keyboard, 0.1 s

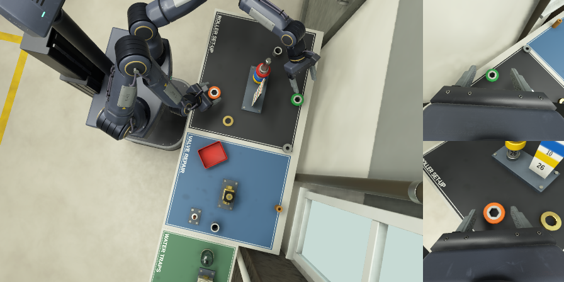R 4 1206 331, 55 71 44, 62 0 -79, 78. L 374 1086 333, 41 71 -58, -82 0 -58, 78. Base. Camera 1252, 0 100 9, 100 0 0

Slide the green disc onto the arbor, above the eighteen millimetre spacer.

L> d2 f23 s4 e1
